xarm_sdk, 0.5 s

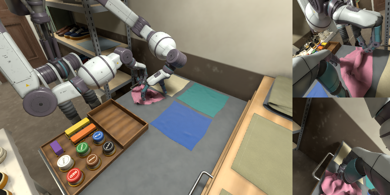R 352 277 64, 16 -4 -99, 20 98 -1, 0, tips 21 49 154, 30 65 155, 6 62 155. L 496 203 59, 2 1 -100, 69 73 2, 119, tips 22 14 152, 30 -130 153, 6 -129 155. Base. Camera 804 -412 606, -39 66 -64, 87 50 -2
right.set_servo_cartesian([352.2, 276.5, 63.9, -179.6, 9.6, 168.3])
right.set_gripper_position(0)
right.move_thumb(21.4, 48.5, 153.6)
right.move_index(29.8, 65.5, 155.2)
right.move_middle(6.0, 62.2, 155.2)
left.set_servo_cartesian([496.0, 202.8, 59.1, 178.8, 0.6, 136.6])
left.set_gripper_position(850)
left.move_thumb(21.5, 14.1, 151.8)
left.move_index(30.2, -129.9, 153.5)
left.move_middle(5.7, -129.4, 154.9)
base.move(0.0, 0.0, 0.0)

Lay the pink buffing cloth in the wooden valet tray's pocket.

right.set_servo_cartesian([345.9, 279.3, 61.8, -179.6, 9.6, 168.2])
right.set_gripper_position(1)
right.move_thumb(23.1, 69.2, 146.1)
right.move_index(29.0, 51.4, 149.5)
right.move_middle(6.6, 53.9, 151.2)
left.set_servo_cartesian([489.5, 200.9, 58.1, 179.2, 1.0, 136.1])
left.set_gripper_position(710)
left.move_thumb(21.7, 0.8, 153.5)
left.move_index(30.1, -116.1, 154.5)
left.move_middle(5.7, -116.1, 154.5)
base.move(-0.1, 0.0, 0.0)
